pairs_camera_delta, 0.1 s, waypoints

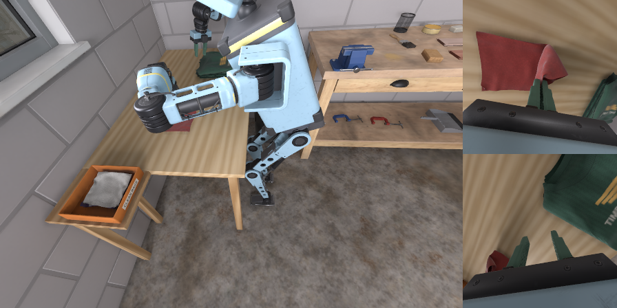R -182 -590 1130, -16 60 78, 78 -42 47, 44. L -289 -275 996, 6 31 95, 9 -95 31, 3. Base. Camera 1481, -8 -63 -77

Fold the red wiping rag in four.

R: position x=+0 y=+0 z=+0 | L: position x=-1 y=+42 z=-8 rotation rx=+9.2 ry=+0.3 rz=-1.2 grip=-3 | base forward=+0 left=+0 turn_left=+0.0
